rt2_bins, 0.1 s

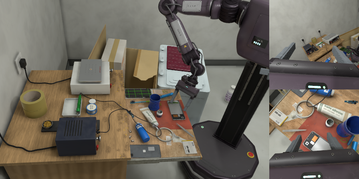R 360 -242 770, 55 -3 -83, -6 -100 0, 74. L 470 73 1195, 35 -93 -7, -86 -29 -42, 110. Camera 1239 115 1624, -61 -46 -64, -64 77 6

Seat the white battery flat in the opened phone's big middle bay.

0 135 136 128 128 127 143 83 128 128 128 128 128 128 0
